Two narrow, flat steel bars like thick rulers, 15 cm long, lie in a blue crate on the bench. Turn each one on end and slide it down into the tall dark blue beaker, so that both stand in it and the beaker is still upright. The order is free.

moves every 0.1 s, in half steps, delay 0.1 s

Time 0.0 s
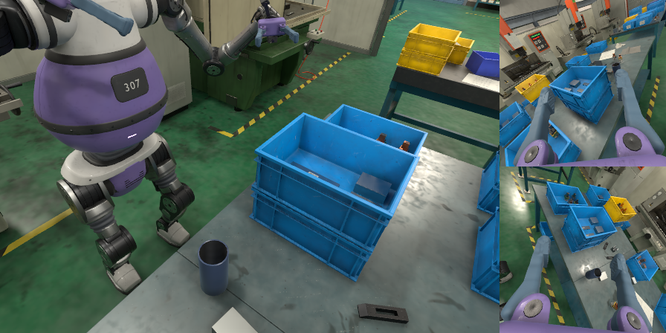C539 R444543402586550513528477407100e365565340 L525566479509507401401513492100e469617564

hold
R500504500 L500504500
R500516500e500516500 L500516500e500516500
R500530500e502532501 L500532500e502532501
R500542500e500542500 L500544500e500542500
R500550500e494548501 L500550500e494546498
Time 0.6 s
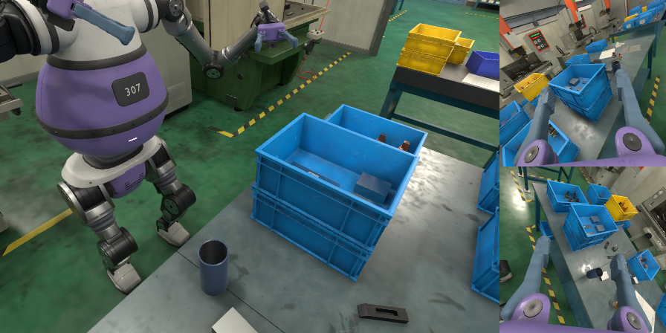C539 R444549402586550513528477407100e364571340 L525573479509507401401513492100e469623564

R500550500e494548501 L500548500e494544498
R500542500e497542500 L500542500e497540500
R500538500e500538500 L500538500e500538500
R500536500e500536500 L500536500e502538501
R500538500e500538500 L500536500e502538501
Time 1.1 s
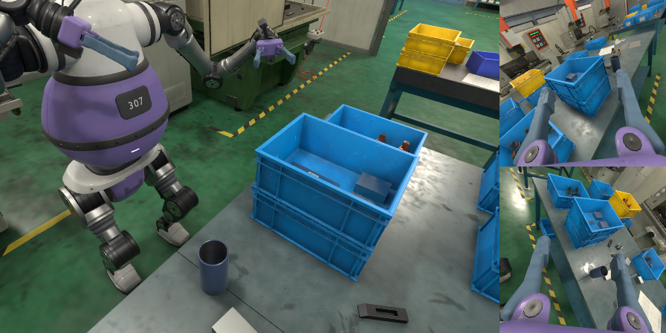C539 R444561402586550513528477407100e364583340 L525585479509507401401513492100e468634564

R500540500e500540500 L500538500e500540500
R500538500e503538500 L500538500e502538501
R500530500e506534499 L500532500e506536502
R500520500e508524499 L500520500e509528502
hold
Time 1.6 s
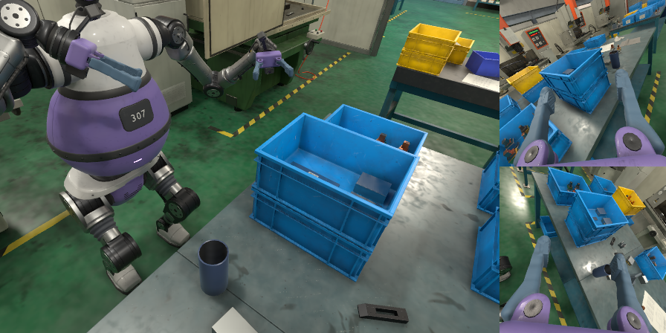C539 R444570402586550513528477407100e365593340 L525594479509507401401513492100e469644564

R500500500
hold
hold
hold
L506502485505494504497
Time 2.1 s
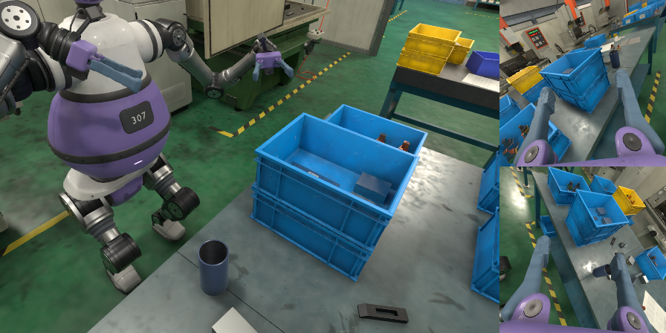C539 R444570402586550513528477407100e365593340 L525594479509507401401513492100e469644564

L512500467511490508491
L518498449519484512500
L524498438524478515487
L526498432525476516500e575440494
L526498432525476516494e578442473
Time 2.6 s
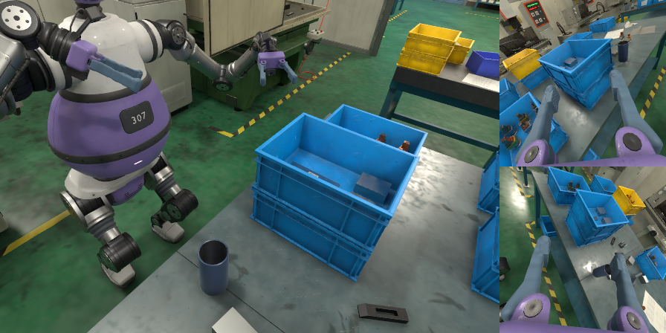C539 R444570402586550513528476407100e365593340 L530594465522526406402504478085e484632566

L528498433525476516500e578446453
L526498435525476516495e573452433
L528498433526476515500e568458413
L526498432526476515494
L526498432525474516500
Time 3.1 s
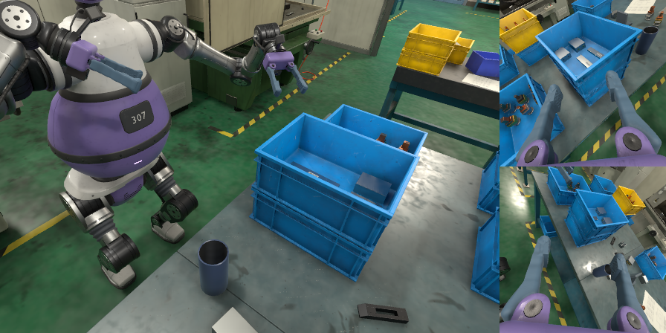C539 R444570402586550513528477407100e365592340 L538594446535552422410497457068e503619546

L525498434525474516494
L523496432525476516500
L523496432525478516494
L523496432526476515500
L521500433526476515497
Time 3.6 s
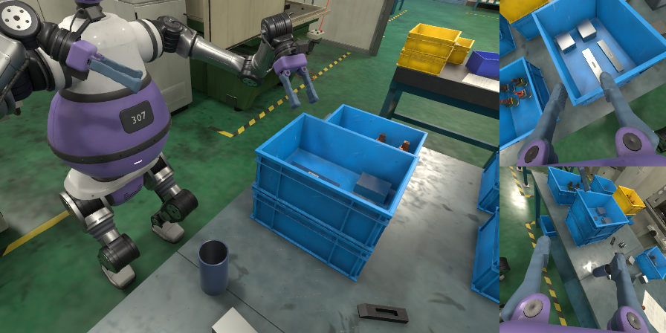C539 R444570402586550513528476407100e365592340 L545593428541574447423497437056e511605516

L515516436525480516500
L512536441524482521500e492446421
L507560450525484524500
L502576457526488525500
L496590459525492526500
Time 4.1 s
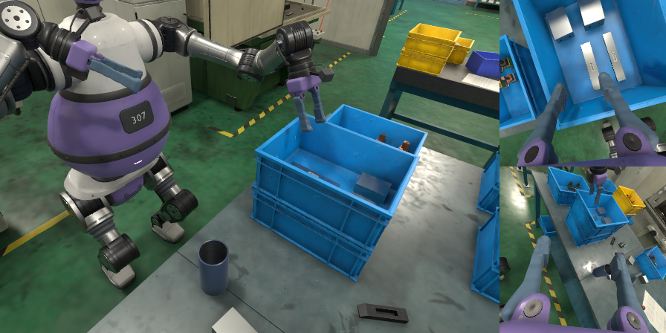C539 R444570402586550513528477407100e365593340 L548605413530592474435500424053e508593493

L493594462522494527500
L494580471518494523500
L496556479514496515500
L496528489507498508500
L498510496
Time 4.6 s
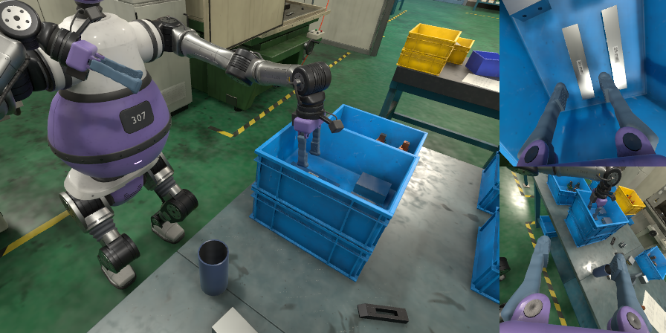C539 R444570402586550513528477407100e365593340 L547623406514599490438500421053e500589479

hold
hold
L502520497502500501500
L507540498502500504500
L507548498502500504500
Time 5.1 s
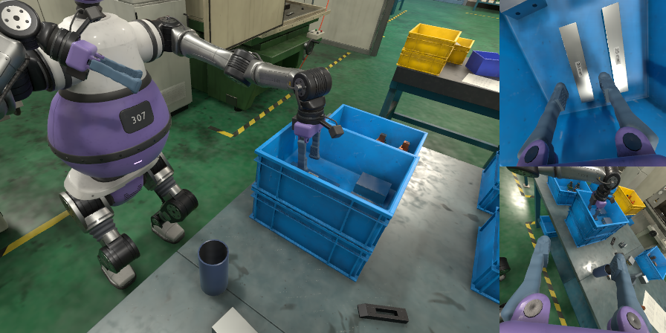C539 R444570402586550513528477407100e365593340 L548627406512599490438500421053e499589477

L507544498503498502500
L504534498
L501520498500500500500
L502510501
hold
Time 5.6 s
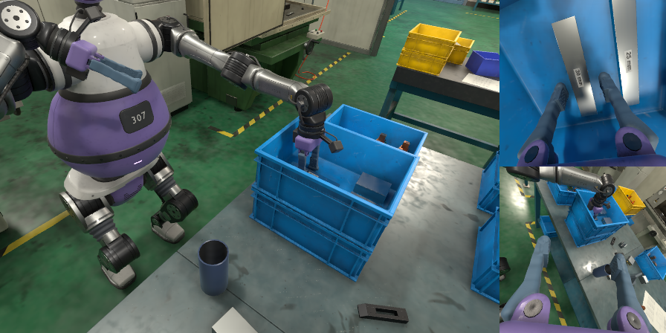C539 R444570402586550513528476407100e365593340 L548634405511599491439500421053e497590475

L502508501500500500497
hold
hold
L502508501502500501490
hold
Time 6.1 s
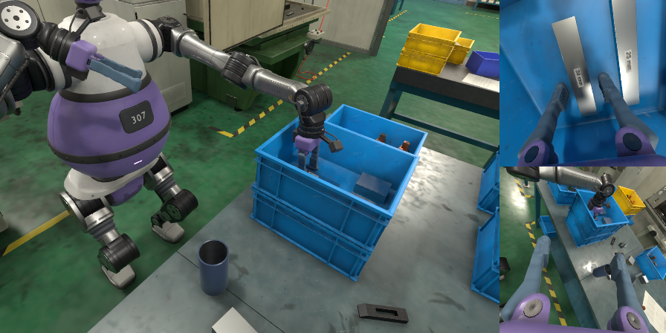C539 R444570402586550513528477407100e365593340 L548634405511599492439500421043e497590475

L500508500500500500509
hold
hold
hold
hold
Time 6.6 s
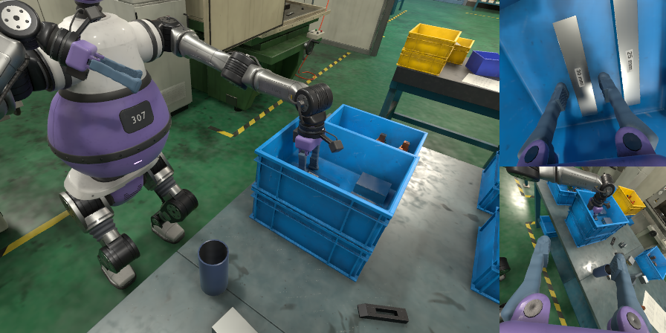C539 R444570402586550513528476407100e365593340 L549634406511599491439500421052e497590476

L498508499500500500490
L498508499500500500490
L498508499502500501490
L500508500502500501490
L502508501500500500490
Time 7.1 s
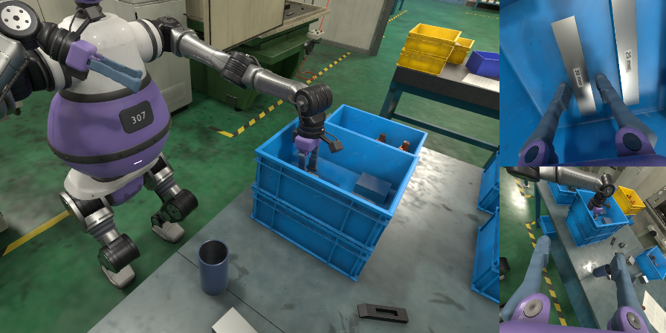C539 R444570402586550513528477407100e365593340 L548634405511599492439500421042e497590475

L502508501500500500490
L502508501500500500462
hold
hold
hold
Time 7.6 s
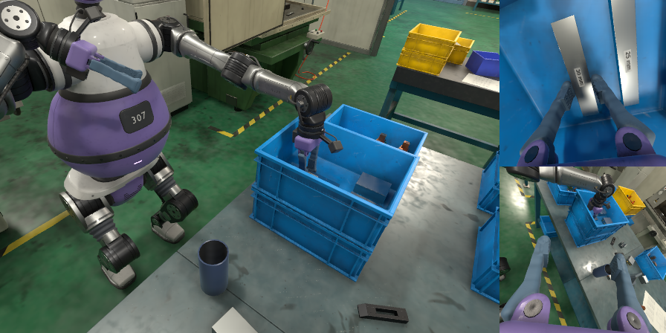C539 R444570402586550513528477407100e365593340 L548634405511599491439500421029e497590476

L502492501
L503468500
L504430498497500498500
L501398496
L502384497498500496500
L501384496498502496500
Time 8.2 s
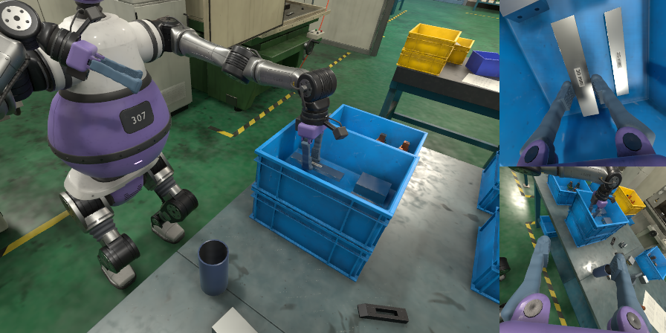C539 R444570402586550513528477407100e365593340 L549618405512599490439499421029e497579474

L487392488498502496500
L464406478498502496500
L439432464498504496500
L418466456
L406492449500504500500e484528481
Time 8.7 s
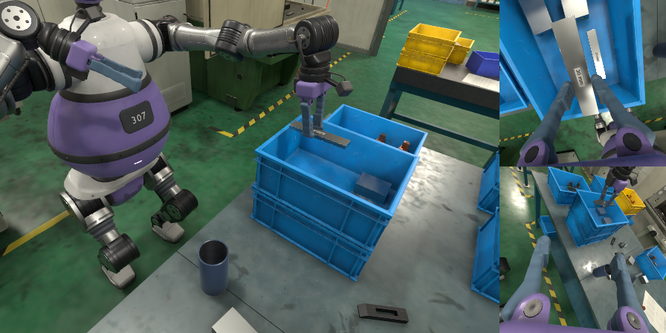C539 R444570402586550513528477407100e365593340 L539594399515598488437500422029e492568469

L401502448500506500500
L401502448500506500500
L401502448
L403512449499504502500e472498474
L409528451500506500500e474502478
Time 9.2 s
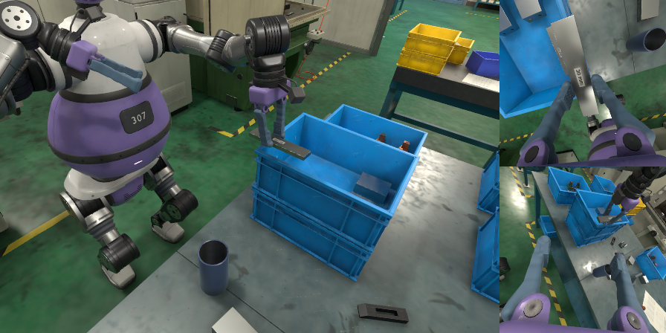C539 R444570402586550513528477407100e365593340 L512595384515598488434500425029e484572462

L424550461500504503500e479518482
L440576470500502503500e490538490
L461596478500502503500e498552493
L478604489e503560500
L486606495500500503500
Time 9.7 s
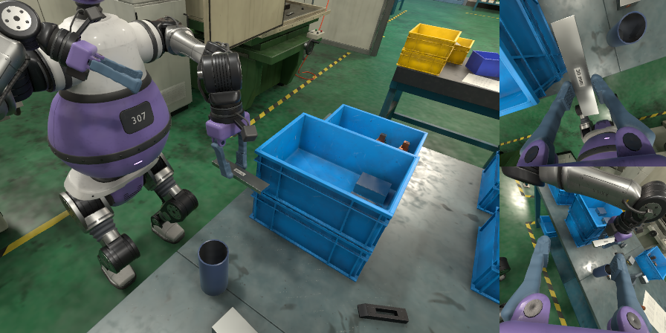C539 R444570402586550513528477407100e364592340 L495615375513599489431500427029e481583459

L492608497502500501500
L494608498502502501500
L496606499
L498606499502500501500
L500606500
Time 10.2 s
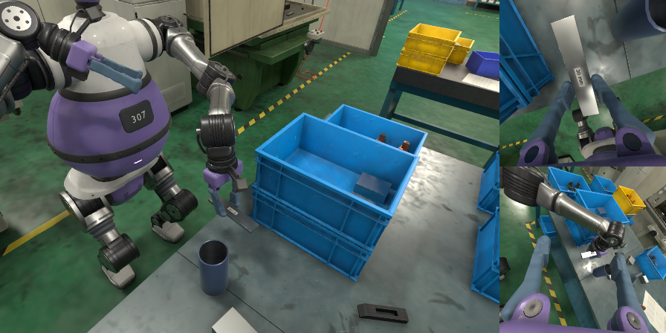C539 R444570402586550513528477407100e364592340 L494646375511599490431500428029e478598459

L500594500
L500572500500500500500
L498544499
L498520499
L500506500
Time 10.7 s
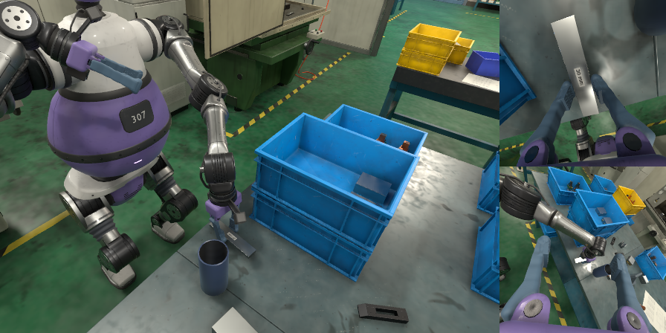C539 R444570402586550513528477407100e364592340 L493666375510599491431501427029e473603458

hold
hold
L500500500500500500519
hold
hold
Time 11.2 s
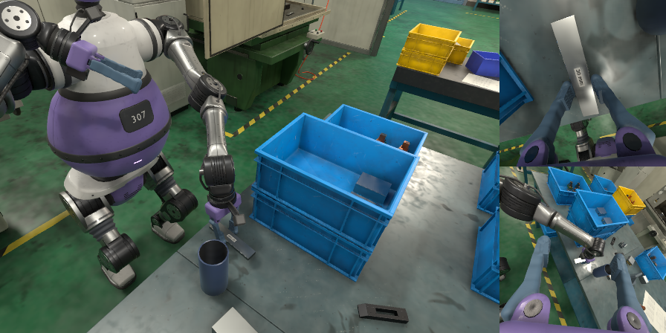C539 R444570402586550513528477407100e364592340 L494667375511599491431500427041e473604458

hold
L500498500
L500478500
L502452501
L503422502
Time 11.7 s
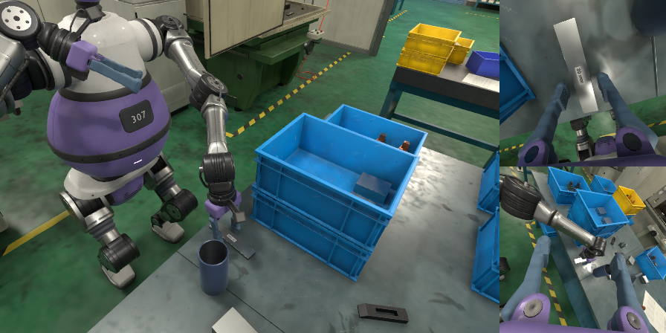C539 R444570402586550513528477407100e364592340 L494661375511599491431500428048e475602459

L508400503498498499500
L512392504497498498500e530466513
R503500500500502500497 L514390505495498496500
R513500492502506504500 L515392506496498495500
R528502483504514508491 L517392508496496495500
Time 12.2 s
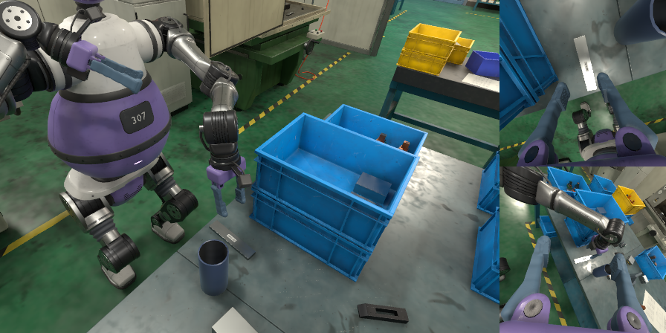C539 R445570401586550512526477406097e366592340 L497632376514598487432500426048e483591462

R543508472508522513500 L515394506496496495500
R556510465511530516494 L518392506496498495500
R562516461512532517500 L522394507496498495500
R563522463511532518494 L532398511496496495500
R562532461511532518500 L552412521496496495500
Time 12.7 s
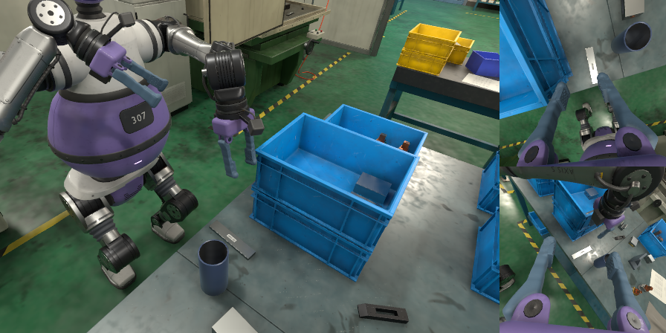C539 R460574392578563496503489401079e380588343 L503603378519597484435500424048e485575463

R560542463510534517494 L572432531497494498500
R562554461510534517500 L588460536498494499500
R562562461510532517494 L597484541498494499500
R560576463512532517500 L600502543500494500500
R558584466511532516495 L596520539502494501500
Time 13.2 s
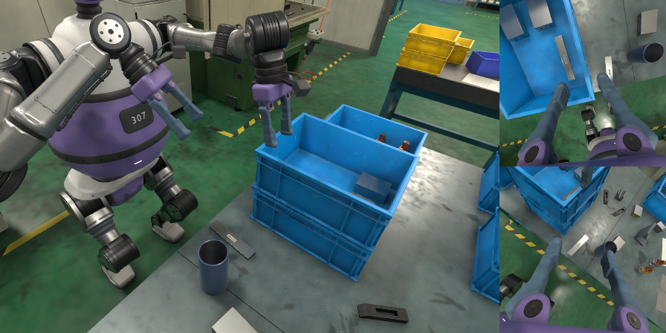C539 R477590382562576481474498404067e391590348 L527593388521596483439500421048e491568469

R555590466509530514500 L571552529
R552594467509528514495 L546584519503498502500
R551594468509528514500 L523604510505498504500
R550596470509526514496 L506606502504498505500e507564500
R546598472509522514500 L497586500502500504500
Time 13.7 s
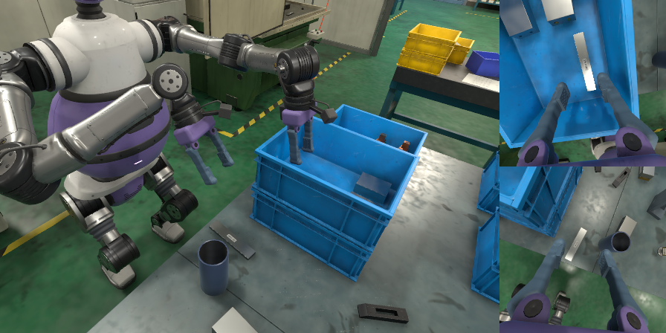C539 R492615373544586474449500414053e401598355 L538615393518597487441500419048e494579471

R543600472511520516500 L497560500503500502500
R539600474512518517500 L500530500502500501500
R536602475515516516500
R535602474517512518500
R534598475516508519500
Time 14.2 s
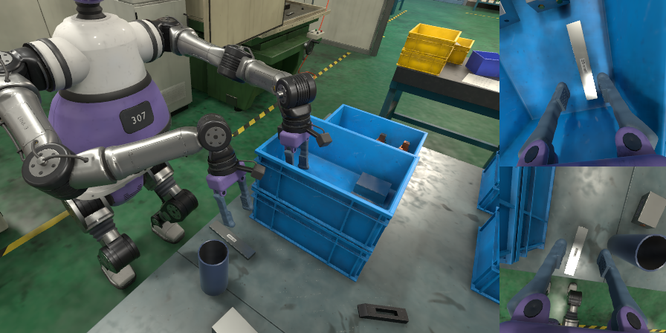C539 R503642365524595481436501423053e411603365 L538623393517598488441500419048e494583471

R527582480514506515500
R520560487510506510500
R510530493
hold
R500502500
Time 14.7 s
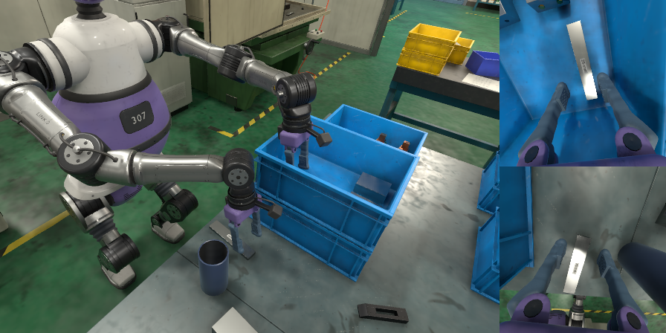C539 R507655362515598487433500426053e419603374 L538623393517598488441500419048e494583471

R500502500500500500500
hold
hold
R502518497503500502500 L497518498502500501500
R506538495505502506500 L495538494503500502500
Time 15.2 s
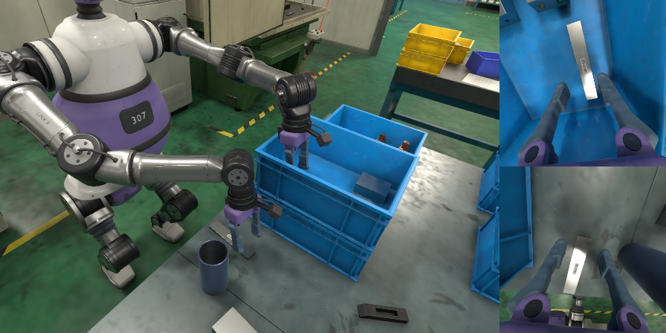C539 R507657362514598488433500426053e420603375 L538625393516598488441500419048e494584471

R508546496507502508500 L493546492502498504500
R506542495505500506500 L493542492502498504500
R504530495 L495530496
R501518498 L498518499
L502510501
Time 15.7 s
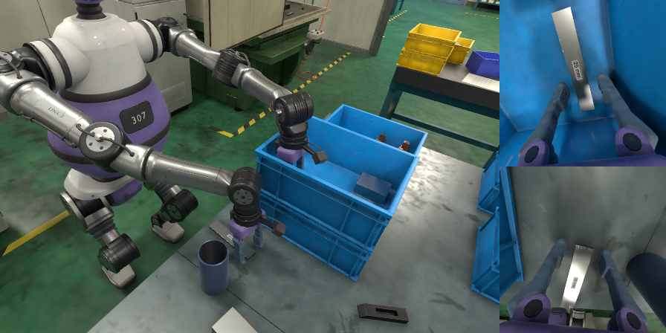C539 R508667361510599491432500426053e426602384 L536634392514598490442500419048e491586468

R500506500500500500497 L502506501500500500497
hold
hold
R500506500500500500509
hold
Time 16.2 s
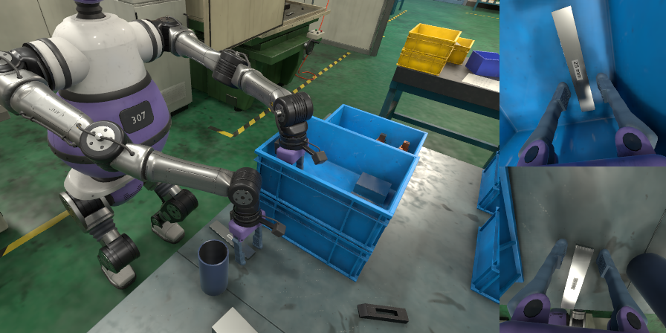C539 R508667361510599491432500426050e426602384 L536634392514598490442500419045e491587468

hold
R498506499500500500490
R500506500500500500490
R500506500500500500490
R498506499500500500460
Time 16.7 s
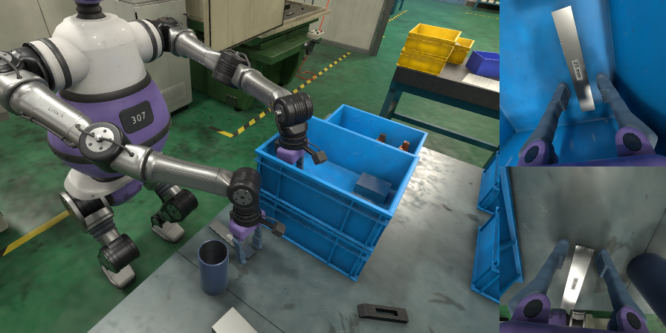C539 R508667361510599491432500426042e425602383 L536634392514598490442500419045e491587468

R498506499502502501490
R498506499502502501490
R502506501500500500461
hold
hold
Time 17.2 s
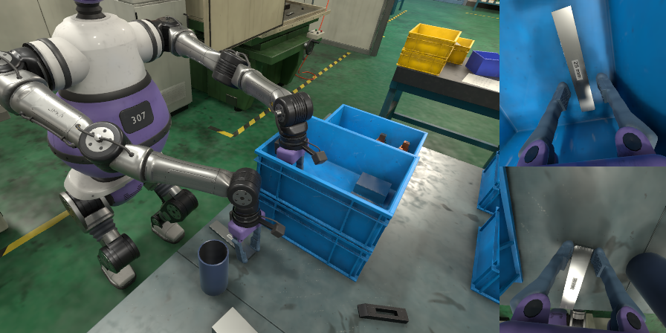C539 R508667361510599491432500427029e426602384 L536634392514598490442500419045e491587468

hold
R500498500498500496500
R502486501492500491500
R499470502485500484500
R496458505480498477500
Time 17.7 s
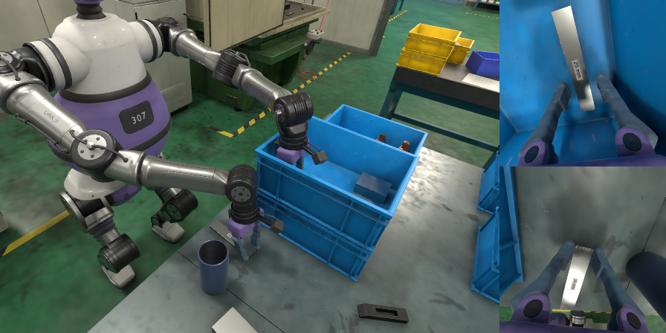C539 R508664361517597484432500427029e419606376 L536634392514598490442500419045e491587468

R492454504478498476500
R491452508478500476500e453518460
R490454513476500475500e460516467
R486456515476500475500
R485460516476500475500
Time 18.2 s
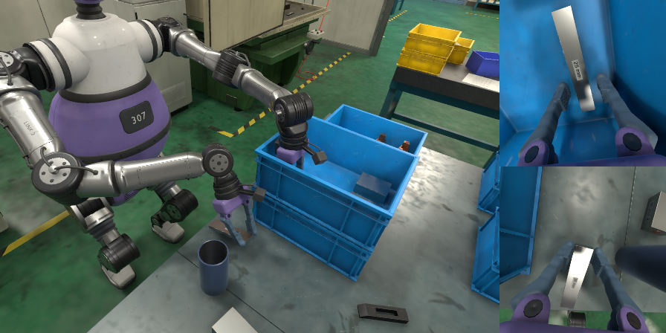C539 R505651364540584463432500426029e406611363 L536634392514598490442500419045e491587468

R485462516476500475500
R482464517476500475500e474488475
R481464518476500475500e479470472
R487458518479492474500e482464471 L500506500500500500490
R496444512484484478500e476470472 L500506500500500500490
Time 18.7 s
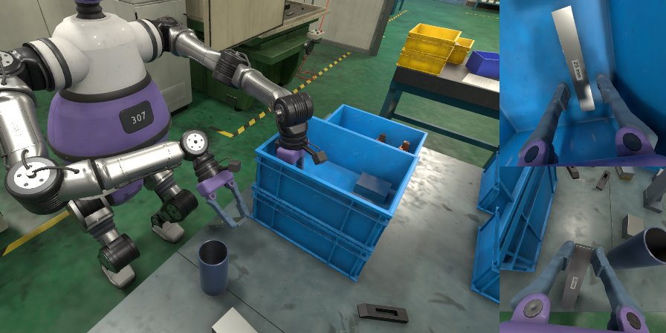C539 R501641369560560448434501425029e399607356 L536634392514598490442500419045e491587468

R505430506489476482500e470474473 L500506500500500500490
R515422504492470484500e470470473 L500506500500500500490
R520420500495468486500e470464473 L500506500500500500490
R518420499494466488500 L501504498500500500472
R518418499492466487500
